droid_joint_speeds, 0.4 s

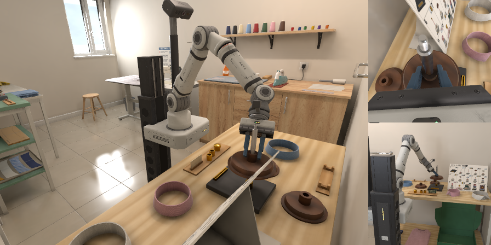R joints 16 29 102 -62 45 106, 604 -303 155, 14 -69 -71, -98 -21 1, 33. Torso joints 404. Base. Camera 774 -897 500, -56 74 -36, 80 59 -3

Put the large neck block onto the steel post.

[0.00, 0.21, 0.08, -0.29, -0.12, 0.40, 1.00, 0.000, 0.000, 0.000, 0.000]
